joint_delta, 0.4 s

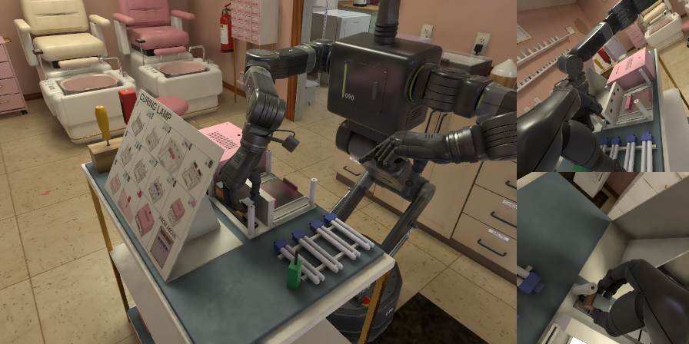R joints 99 -7 -95 51 76 -78 62, 592 91 91, -25 -1 -97, 97 -5 -25, 15, tips 15 33 124, 24 63 125, 6 63 124, -10 43 56, -22 42 51. L joints 97 92 -84 113 142 -56 -58, 389 298 203, 17 -39 -91, -36 83 -42, 65, tips 15 9 124, 15 -99 126, 6 -43 74, -10 -40 66, -22 -39 60. Torso joints 240. Base. Camera 979 609 577, -53 -66 -53, -79 62 2

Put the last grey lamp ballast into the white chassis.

R474484498464499503482485t503521492i498488496m499487494r500500500l501499501 L500500500501500500500499t500500500i500497499m500499499r500500500l500500500 B500500500
